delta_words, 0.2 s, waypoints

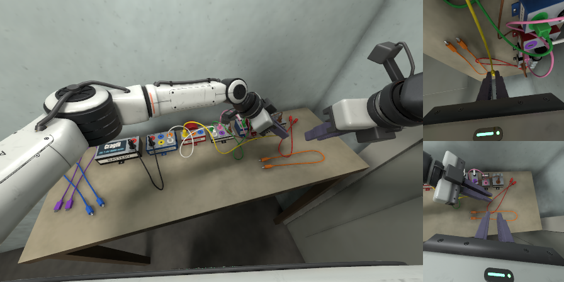R 276 302 275, -2 88 47, 100 0 4, 21. L 245 385 362, 75 66 6, -8 0 100, 11. Base. Head -2 50. Camera 1338, 0 76 65, 100 0 0

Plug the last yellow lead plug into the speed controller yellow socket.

R right 0 tipaway 0 L left 16 up 4 near 4 cw 5 tipleft 4 close 11 B500500500
